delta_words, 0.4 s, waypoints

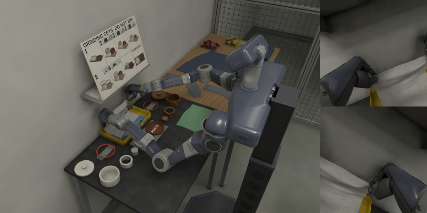R -204 1039 1378, -46 89 6, -78 -44 44, 0, tips 15 31 124, 18 46 124, 7 44 67, -10 42 60, -21 41 54. L -305 1042 1187, -17 83 53, 78 43 -44, 0, tips 15 -41 125, 16 -53 126, 6 -45 63, -10 -43 56, -22 -42 51. Base. Camera 1170, 0 63 78, 100 -1 0

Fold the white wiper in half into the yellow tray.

R right 14 down 9 near 8 tipnear 3 tipright 5t501504499i500497499m500500500r500500500l500500499 L right 16 down 9 near 9 tipnear 3 tipright 5t501488496i502513495m500500500r500500500l501501501 B500500500
